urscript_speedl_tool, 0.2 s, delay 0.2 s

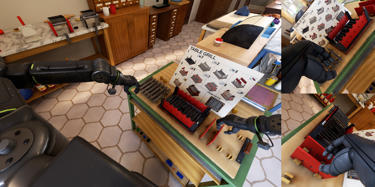R 392 524 226, 0 100 0, -66 0 75, 18, tips 13 24 105, 20 54 106, 5 55 105, -9 34 55, -18 33 50. L -39 425 377, 9 99 4, -90 10 -43, 16, tips 13 -25 104, 20 -53 105, 5 -54 105, -8 -34 55, -18 -33 50. Base. Head 29 49. Camera 639, 0 75 66, 100 0 0

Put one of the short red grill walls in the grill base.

speedl(in_tool([0.000, 0.005, 0.034, 0.00, 0.00, 0.00]), a=5) # right
rq_move(197) # right
set_thumb([0.000, 0.000, 0.000]) # right
set_index([0.000, 0.000, 0.000]) # right
set_middle([0.000, 0.000, 0.000]) # right
set_ring([0.000, 0.000, 0.000]) # right
set_little([0.000, 0.000, 0.000]) # right
speedl(in_tool([0.000, 0.000, 0.000, 0.00, 0.00, 0.00]), a=5) # left
rq_move(203) # left
set_thumb([0.000, 0.000, 0.000]) # left
set_index([0.000, 0.000, 0.000]) # left
set_middle([0.000, 0.000, 0.000]) # left
set_ring([0.000, 0.000, 0.000]) # left
set_little([0.000, 0.000, 0.000]) # left
set_base([0.000, 0.000, 0.00])
set_head([0.00, 0.00])
